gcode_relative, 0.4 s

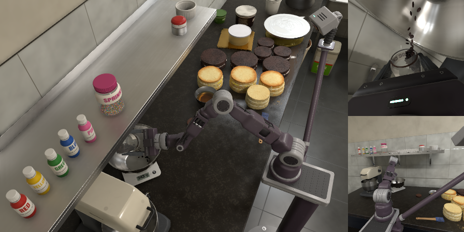R 753 202 1071, 93 34 -16, -36 65 -67, 79. Camera 174 739 2071, 34 -57 -75, -89 -45 -6

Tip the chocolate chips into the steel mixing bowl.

G91 G1 X0.0 Y-0.1 Z1.1 A12.9 B2.1 C-1.6 S72.0
